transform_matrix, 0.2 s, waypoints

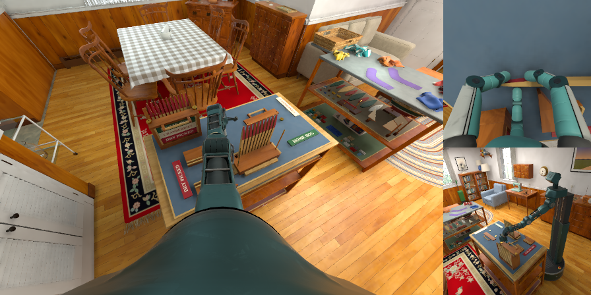R 705 28 885, -1 6 -100, -95 32 3, 31, tips 0 -23 152, 21 12 152, -21 12 152. Base. Camera 103 1 1583, 59 1 -81, 1 -100 0
matrix: -0.317 -0.948 -0.012 0.705 -0.947 0.316 0.060 0.028 -0.053 0.030 -0.998 0.885; gripper: 0.031; thumb: 0.000 -0.023 0.152; index: 0.021 0.012 0.152; middle: -0.021 0.012 0.152
base: 0.000 0.000 0.000

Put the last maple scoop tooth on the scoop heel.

matrix: -0.316 -0.949 -0.014 0.705 -0.947 0.315 0.060 0.028 -0.053 0.032 -0.998 0.883; gripper: 0.029; thumb: 0.000 -0.021 0.152; index: 0.020 0.011 0.152; middle: -0.019 0.011 0.152
